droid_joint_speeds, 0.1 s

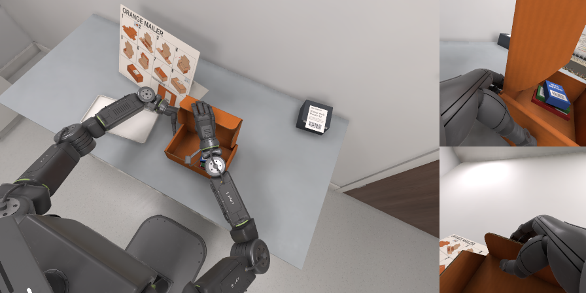R joints 40 27 -51 105 -47 -11 99, 579 38 233, 63 71 -32, 31 16 94, 25, tips 13 22 104, 18 58 105, 3 59 105, -10 59 102, -23 59 92. L joints 54 30 -56 56 124 -66 -16, 570 92 59, -51 -70 -50, -81 59 0, 81, tips 12 11 103, 18 -85 105, 4 -90 105, -11 -90 102, -24 -88 86. Torso joints 678. Base. Camera 265 -208 851, 35 16 -92, 47 -88 2

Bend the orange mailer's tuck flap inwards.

[0.51, 0.29, -0.44, 0.55, 0.78, -0.63, -0.17, 0.46, 0.000, 0.000, 0.000, 0.000, 0.000, 0.000, 0.000, 0.000, 0.000, 0.000, 0.000, 0.000, -0.002, 0.015, -0.001, 0.00, 0.00, 0.00, 0.01, 0.00, 0.00, 0.00, 0.00, 0.000, 0.000, 0.000, 0.000, 0.000, 0.000, 0.000, 0.000, 0.000, 0.000, 0.000, 0.000, 0.000, 0.000, 0.000, -0.001, 0.000, 0.000, 0.00]
